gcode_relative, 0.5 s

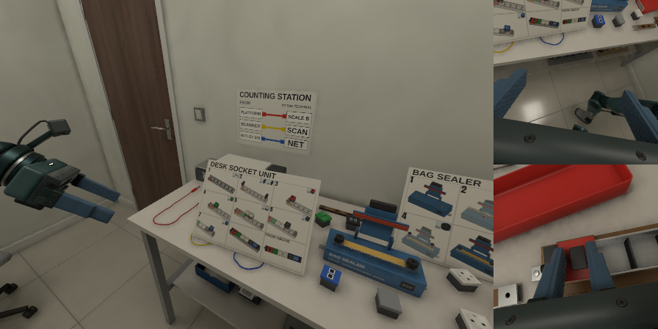R 146 -762 73, 56 -41 -72, -57 -82 2, 25. L 455 226 342, 15 -74 -66, -89 -40 24, 110. Base. Camera 121 -6 565, 91 -8 -41, -9 -100 0

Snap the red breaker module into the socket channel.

T1 G91 G1 X-0.1 Y0.1 Z-7.7 A0.0 B0.0 C0.0 S24.4
